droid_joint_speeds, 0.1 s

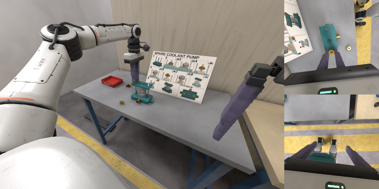R joints 125 24 -80 103 -52 104 -93, 318 -61 243, 0 0 -100, 0 -100 0, 128. L joints -54 135 52 59 116 -94 -78, 542 438 138, 0 0 -100, -99 -12 0, 23. Torso joints 281. Base. Camera 138 56 408, 64 52 -57, 63 -78 0

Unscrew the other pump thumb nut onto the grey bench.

[0.00, 0.00, 0.00, 0.00, 0.00, 0.00, 0.00, 0.00, 0.09, 0.06, -0.22, 0.00, 0.15, 0.08, 1.96, 0.89, 0.000, 0.000, 0.000, 0.00]
